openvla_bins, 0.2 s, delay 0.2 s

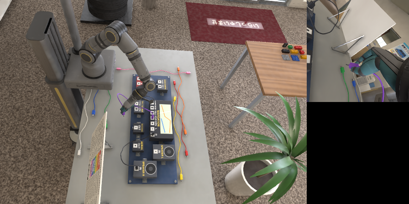R -169 54 1171, -48 54 69, -60 38 -71, 2, tips 14 30 104, 13 51 105, 6 38 53. Base. Camera 1184, 11 -51 -85

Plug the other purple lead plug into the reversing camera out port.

146 143 126 161 112 121 0 128 129 127 128 127 127 128 128 128 128 128 128
